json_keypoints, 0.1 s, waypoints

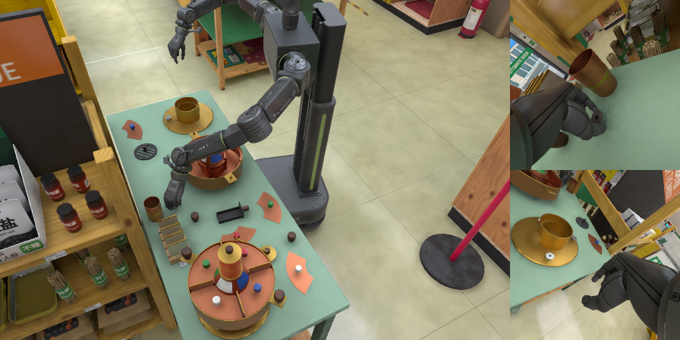R 505 -280 173, 0 0 -100, 69 72 0, 17, tips 13 19 104, 13 60 106, 6 36 62, -8 33 56, -18 33 50. L 584 470 18, 0 0 -100, -55 -83 0, 9, tips 13 -24 104, 13 -55 105, 5 -37 55, -8 -34 50, -18 -33 45. Base. Camera 453 1388 1170, -13 -66 -74, -98 18 1
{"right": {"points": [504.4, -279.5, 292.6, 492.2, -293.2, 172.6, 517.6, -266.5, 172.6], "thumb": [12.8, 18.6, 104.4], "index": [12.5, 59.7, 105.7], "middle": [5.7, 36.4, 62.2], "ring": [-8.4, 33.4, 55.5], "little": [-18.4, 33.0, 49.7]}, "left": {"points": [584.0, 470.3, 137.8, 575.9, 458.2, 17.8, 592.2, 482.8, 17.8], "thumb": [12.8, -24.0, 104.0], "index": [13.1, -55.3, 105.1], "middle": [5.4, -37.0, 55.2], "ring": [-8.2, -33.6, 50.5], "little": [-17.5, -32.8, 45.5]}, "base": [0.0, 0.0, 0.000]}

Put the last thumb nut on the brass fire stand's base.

{"right": {"points": [504.9, -279.7, 292.6, 492.4, -293.4, 172.6, 517.8, -266.6, 172.6], "thumb": [12.6, 18.7, 104.4], "index": [12.5, 59.4, 105.6], "middle": [5.7, 36.5, 62.4], "little": [-18.2, 33.0, 49.8]}, "left": {"points": [584.3, 469.2, 144.5, 579.3, 461.3, 24.4, 590.4, 477.9, 24.5], "thumb": [13.7, -37.3, 100.2], "index": [14.8, -42.2, 101.3], "middle": [5.4, -37.0, 53.9], "ring": [-8.2, -33.6, 48.6], "little": [-17.2, -32.7, 44.2]}, "base": [0.0, -0.4, -0.001]}
